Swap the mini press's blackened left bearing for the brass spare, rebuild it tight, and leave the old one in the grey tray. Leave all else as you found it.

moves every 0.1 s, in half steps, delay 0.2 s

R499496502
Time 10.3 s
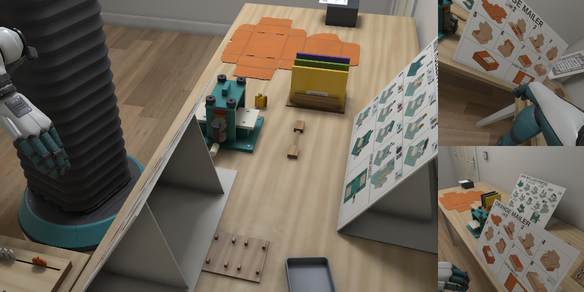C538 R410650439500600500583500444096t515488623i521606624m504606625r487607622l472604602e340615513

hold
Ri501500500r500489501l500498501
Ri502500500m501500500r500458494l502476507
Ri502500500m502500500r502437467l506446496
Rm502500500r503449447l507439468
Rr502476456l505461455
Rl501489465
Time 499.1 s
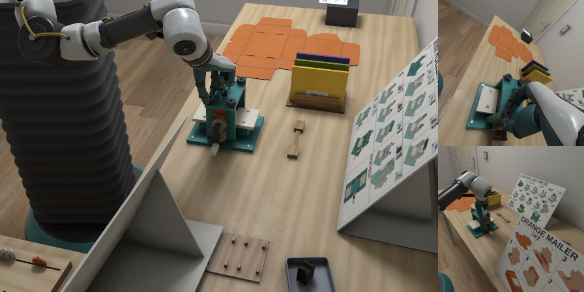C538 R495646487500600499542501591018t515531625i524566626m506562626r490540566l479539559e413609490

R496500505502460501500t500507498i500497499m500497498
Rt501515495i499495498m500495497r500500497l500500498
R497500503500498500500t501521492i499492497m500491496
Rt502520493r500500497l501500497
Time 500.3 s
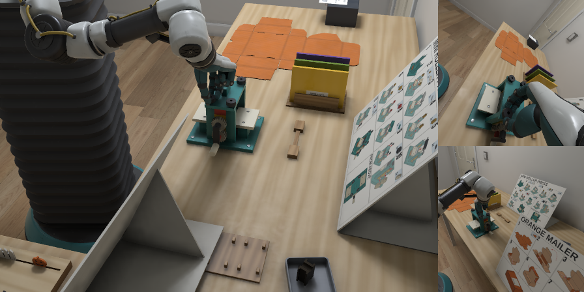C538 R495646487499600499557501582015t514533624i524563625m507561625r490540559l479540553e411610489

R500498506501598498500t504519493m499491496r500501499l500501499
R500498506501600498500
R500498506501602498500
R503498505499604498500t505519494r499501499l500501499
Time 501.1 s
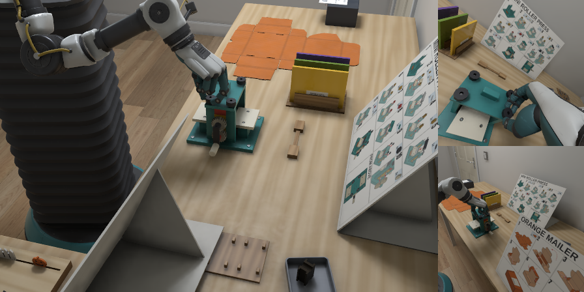C538 R494646488499600500580501440015t515532624i524563625m506560625r490542556l478542551e402629513

R503498503498614499500
R503498503498614499500
R503496503498610499500t503516495i499494498m500494498r500501500
R504494501496574499500t501506498i499498499m500497499
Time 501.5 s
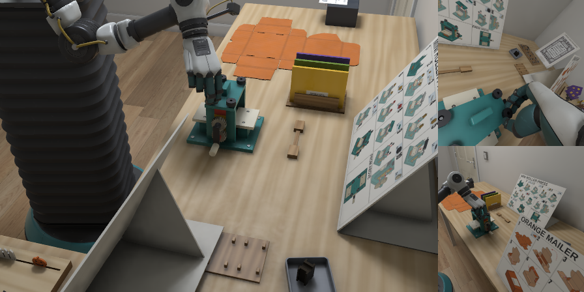C538 R494646488499600501519501402015t515532624i524563625m506560625r490542556l478542551e414628527

R502492501t500499500i500501500m500501500r500499500
R500492500499470498500t501497500i500503500m500502499r500499500
R500492500501418496500t501495500i500505500m500504499
R500494500501394496500t501493500i500506500m500507500r500499502l500499501
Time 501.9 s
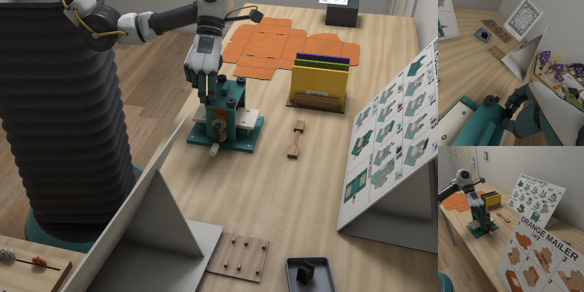C538 R495646488499600500486500401019t514530624i524565625m506562625r490542556l478542551e424623531

R500494500501388498500i500503500m500507500r500499506l501498505
R498496501498388499500t500498500r500499505l500498504
R498496501499388498500m500501500l501498506
R499496502501390498500r500501504
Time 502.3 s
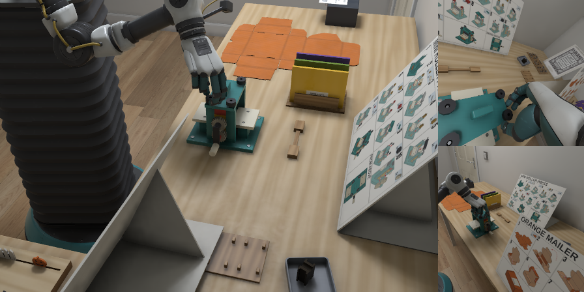C538 R495646488499600500554501416031t515524624i524569625m506569625r490541560l478540554e411629524

R499496502502392499500l501500504
R499496504502394499500
R497496503502396499500r500500502l500500501
R499494502502400499500
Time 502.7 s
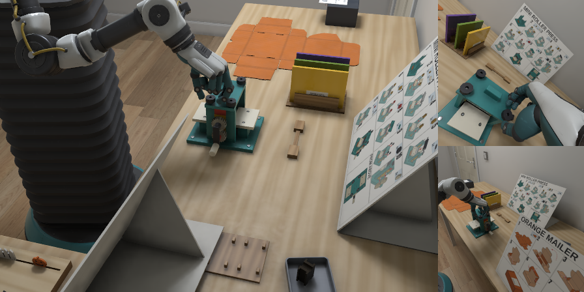C538 R495646488499600499600501492030t515524624i524569625m506570625r490541564l479539559e395622497

R499494502502404499500r500499501
R499494502502406501500t500505500i500496500m500496500
R500496500502404501500
R502496501502400501500t500505500i500496500m500496500
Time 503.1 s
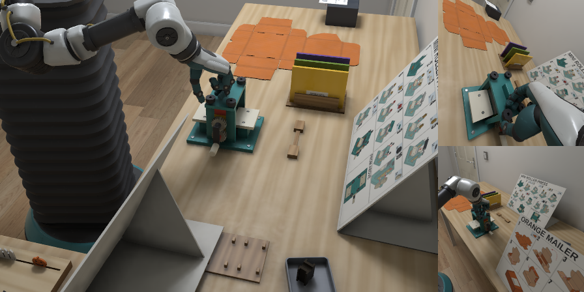C538 R494646488500600499580501560028t515525624i524568625m506569625r490541566l478539559e400612486

R499496502502396501500t500504500i500496500m500496500
R498498506502404501500t500504500i500496500m501497501
R498500508502438501500t500504500i499500500m501503501
R497500503499484502500t500504499i499499500m500500499
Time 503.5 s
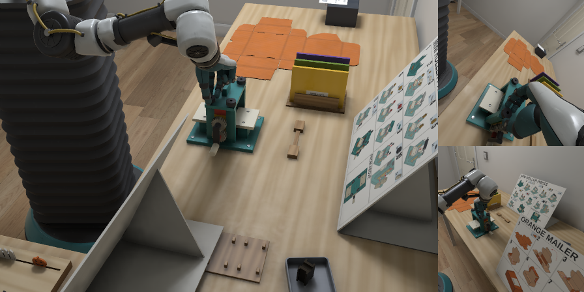C538 R495646487501600500518500598018t515530625i524564625m506562625r490540566l478539559e421606494

R496502501498540501500t501512496i499496499m500497498r500500498l501500498
R496500501498584501500t501518494i499492497m500492497r500500497
R495498503500602500500t502518494i499491497l501501497
R499498504500604500500t505516495r500500497
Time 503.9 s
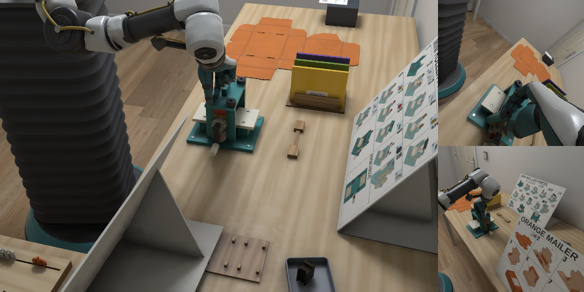C538 R495646487500600499530501595016t514532624i524564625m506561624r490540565l479539558e420607494

R498498506500600500500m499493497r500500497l501500498
R498498506501598498500t506516495l500500498
R500498506501598498500r500500497l500500498
R500498506500602500500
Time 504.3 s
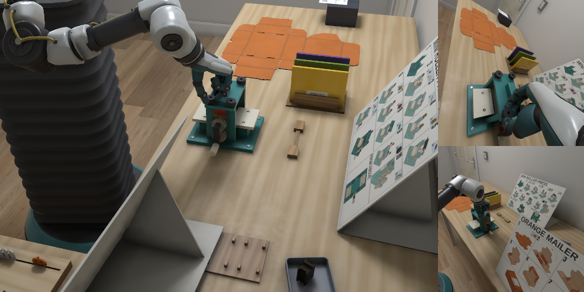C538 R494646487499600499586501550015t513532624i524563625m507561624r490540561l479540556e400612487

R500498506500604500500r500501497l500501498
R503498505499606498500
R503498505498608499500
R503498505498612499500t506517494r500501498l500501498
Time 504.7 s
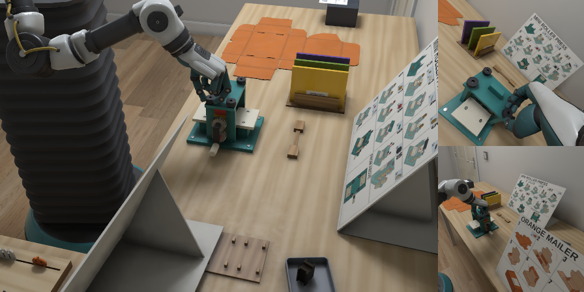C538 R494646487500600500595501468015t513532624i524562625m506561624r490541558l478541553e397626503

R503498503498614499500
R503498503498614499500
R503496503498612501500t507517495r499501499
R503496503498614501500
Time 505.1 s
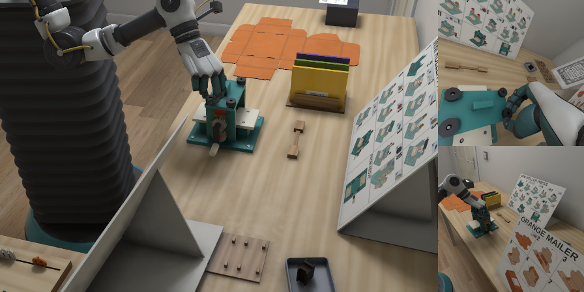C538 R494646488500600501550501414015t513532624i524563625m506561624r490542556l478542551e407630521

R504496501498598499500t504510497i499495499m500497499r500501500
R504492501498558499500t500502500i500499500m500499500r501500500
R504490501498504499500t500498500i500502500m500502500
R502492501498446499500t500496500i500504500m500503500r500499500
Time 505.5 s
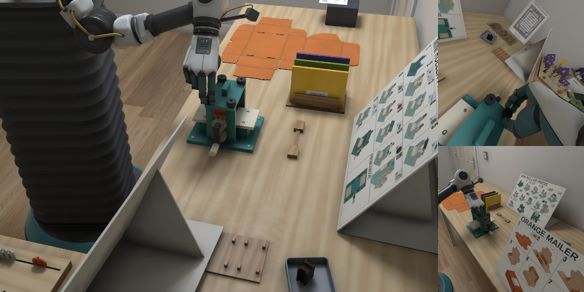C538 R494646488500600501479501402015t514532624i524563625m506561624r490543556l478542551e424623531

R500492500500406500500t501494500i500506500m500505500r500499501l500499501
R498494501500392500500t502494500i500504500m500506500r499499502
R498494501499390498500t501497500r500499506l500499504
R498496501499388498500t501499500m500503501r500499504
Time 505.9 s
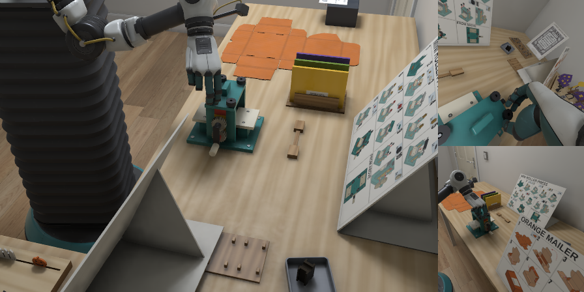C538 R495646488499600501524501403025t513527624i524568625m506566624r491542556l478541551e418626529

R498496501501390498500m500501501r500501505l501499506
R498496501501390498500r500500505
R499496502502394499500l501499504
R499496504502396501500
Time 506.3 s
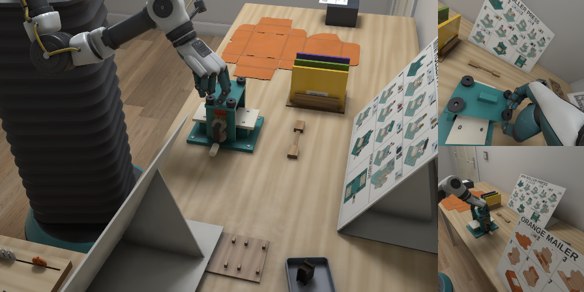C538 R495646488500600499592500461030t515524624i524569625m506570625r490541563l479539557e398627506

R499496502502398501500
R499496502502402499500
R500496500502406499500t500503500i500497500m500496500
R500496500502404501500t500505500i500496500m500495500
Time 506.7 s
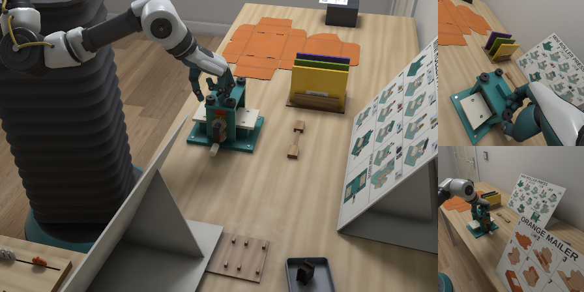C538 R494646488499600499596501527030t515524624i524569625m506570625r490541566l479539559e395618491

R500496500502402501500i500496500m500495500
R500496500502400501500t500504500i500496500m500495500
R499496502500396500500t500504500i500496500m500495500
R498498506500416500500i500501500m500501500
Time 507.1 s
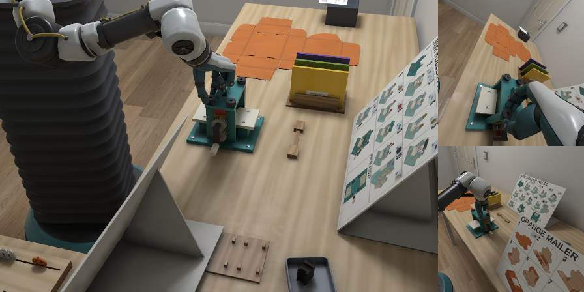C538 R495646487500600499554501584020t515529624i524565625m506563625r490541566l479539559e407610488

R496500505499452502500t500501500i500501500
R495502503499484502500t501506498i499497499m500497499
Rt501513496i499492498m500492498r500500497l500500498
R495498503500500500500t502519494i499490497m500490496l501500497
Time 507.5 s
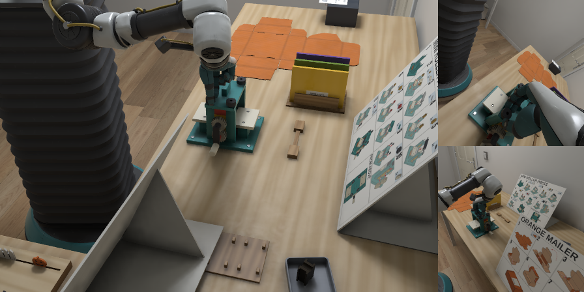C538 R495646488500600500506500600018t515530624i524564625m506562625r490541566l479539559e425605496

hold
Rr500500497l501501497
R498498501498524501500m499493497
R498498501498568501500r499500497l500500498
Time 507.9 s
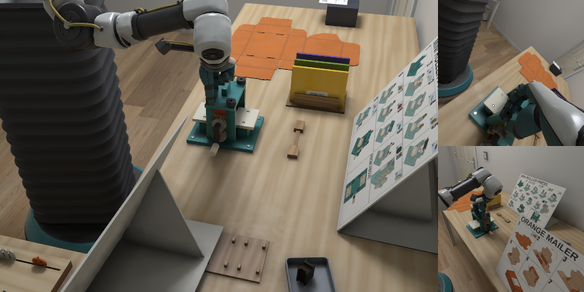C538 R495646488500600500506500600015t514531624i524562625m506559624r491541563l479539557e425605496

R496498501500596500500t503518494r499500497l500500498
R496498501501602498500
R499500504500600500500t505517495i498492498m500492496r500501497l500501498
R499498504500598500500
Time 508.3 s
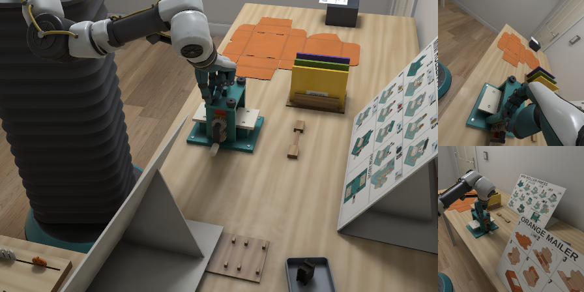C538 R495647487500600499562501579014t513532624i524562625m506560625r490540559l479540553e407611488

R498498506501598498500
R498498506501598498500t505517495r500501499l500501499
R500498506501602498500
R500498506498606499500
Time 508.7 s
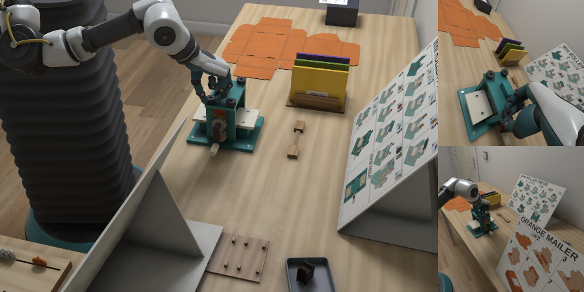C538 R495646487499600500598501518014t513532624i524562625m506560625r490541557l479541552e394617490

R501498504498608499500t506518494r500501499
R503498505498608499500
R503498505499612502500
R503498505499614502500
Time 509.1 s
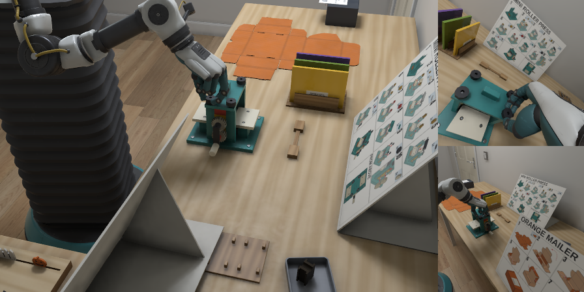C538 R494647487500600500582500443014t514531624i524562625m506559625r490542556l478541551e401629512

R503498505498614501500
R503498503498612501500
R503496503498610499500t504516495m499493497
R503494503498582499500t502507498i499497499m500497499
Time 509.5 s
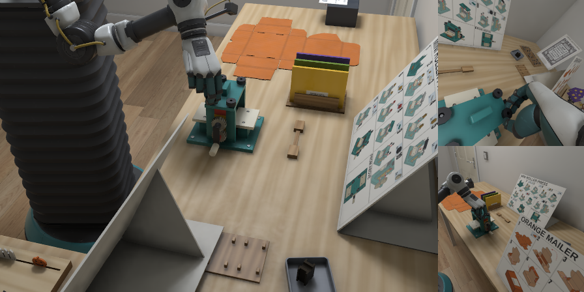C538 R494647488500600501513501401014t514531624i524562625m506559625r490543556l478541551e418627529

R504490501498540501500t500499500i500501500m500501500
R504490501500480500500t501497500i500503500m501502500
R502492501501426498500t501496500i500504500m500504500
R498494501501398498500t501494500i500506500m500507499r500498502l500499502
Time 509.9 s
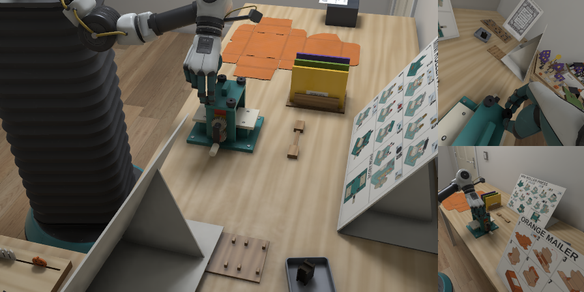C538 R495646488499600501484501401019t513529624i523564625m506562625r490543556l478541551e425623531

R498494501498390499500t501495500i500504500m500508500r500498506l500499503
R499496502498388499500t501497500m500505500r500500505l501497504
R499496502501388498500t501500500r500499503l501499505
R498496501501390498500m500499500r500500502
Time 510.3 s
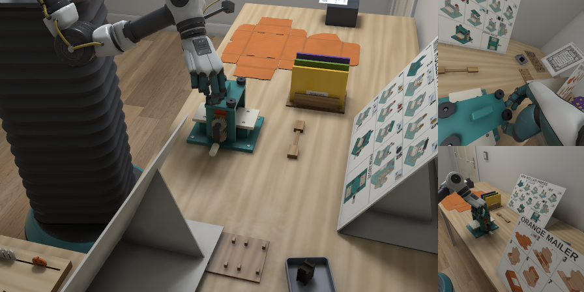C538 R495646488499600500559500420031t515524624i523569625m506570625r490541561l478540554e408629521

R497496503501392498500r500500502l500500503
R499496504502396501500r500500502
R499496502502398501500r500500502l500500502
R499496502502400499500r500500502
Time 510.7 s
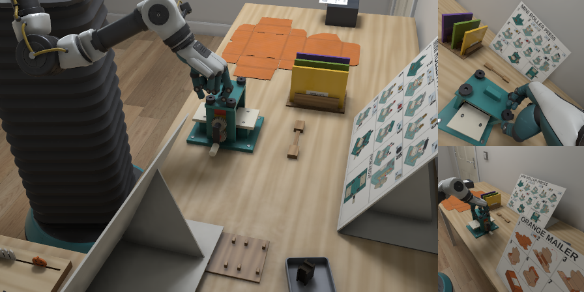C538 R495646488499600499598500479030t515524624i523569625m506569625r490541563l479539558e397626503

R500496500502402499500r500500502
R500494500502404501500t500504500i500495500m500496500
R500496500502404501500
R500496500502402501500t500504500i500495500m500496500
